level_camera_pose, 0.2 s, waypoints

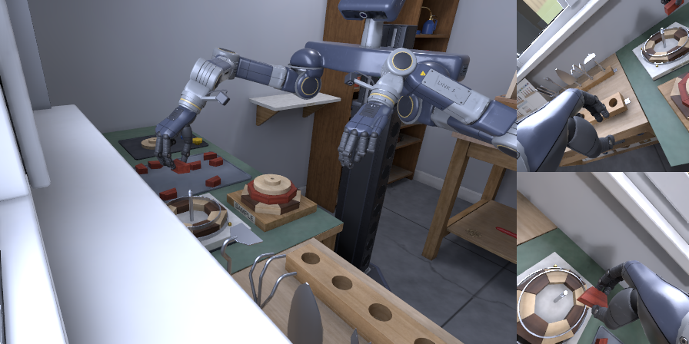R -198 347 796, 0 100 0, -71 0 -70, 21, tips 15 28 124, 25 64 125, 7 65 125, -10 43 56, -22 42 51. L 238 299 734, 0 100 0, 70 0 72, 30, tips 15 -24 124, 24 -69 125, 7 -70 125, -10 -40 66, -22 -39 59. Base. Camera 533, 2 42 91, 100 -4 0
R451587449500600500429500430021t500500500i500500500m500500500r500500500l500500500 L559575434500600500570500572030t500500500i500500500m500500500r500500500l500500500 B500500500

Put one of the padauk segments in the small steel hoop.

R451587449500600500429500430006t506541480i495477491m498481491r500499500l501500501 Ll501500500 B501533517
